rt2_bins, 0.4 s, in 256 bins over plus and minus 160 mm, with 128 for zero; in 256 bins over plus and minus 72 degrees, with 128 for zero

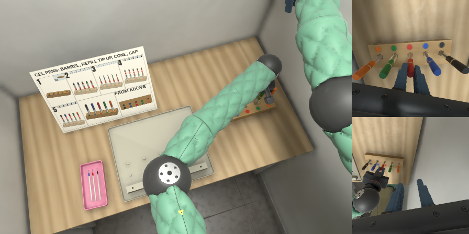R 993 -385 413, -30 -8 -95, 28 -96 -1, 30. L 846 -234 135, 0 0 -100, 38 92 0, 14. Base. Camera 534 220 1068, 34 -14 -93, -38 -92 0

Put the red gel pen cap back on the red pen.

0 128 128 128 128 128 128 186 128 128 131 128 128 128 190 128 128 128
